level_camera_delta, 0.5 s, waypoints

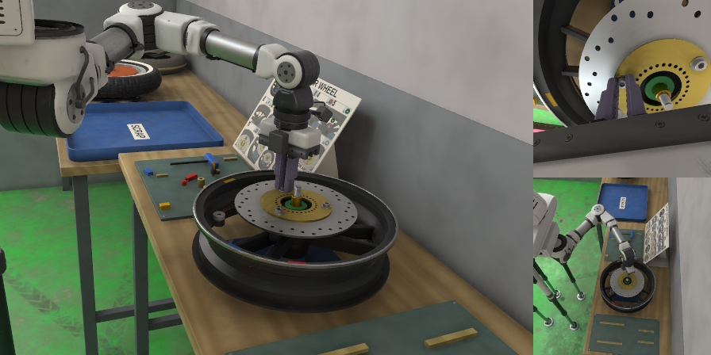R 69 405 905, 0 100 0, 78 0 -63, 11. Base. Camera 541, 3 40 92, 100 -8 0

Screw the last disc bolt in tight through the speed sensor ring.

R500500500500617500489 B500500500
